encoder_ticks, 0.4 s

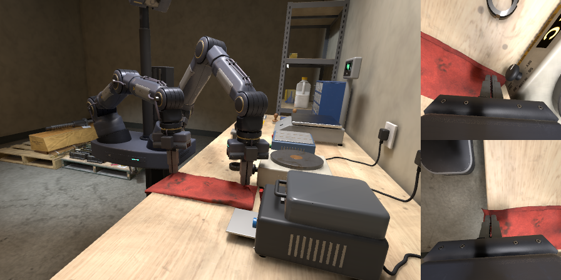R joints -62 85 -12 29 2 79 56, 388 353 22, 4 7 -100, -5 100 7, 2. L joints 39 28 -9 76 -11 62 -18, 388 584 23, -1 0 -100, -41 91 0, 3. Torso joints 496. Camera 1036 672 321, -92 -28 -27, -30 95 3
1339,3010,1914,2380,2068,2945,2686,2,2488,2363,1946,2916,1920,2755,1843,3,496

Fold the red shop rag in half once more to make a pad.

1335,3007,1914,2389,2068,2940,2689,0,2499,2360,1960,2920,1912,2755,1770,23,496
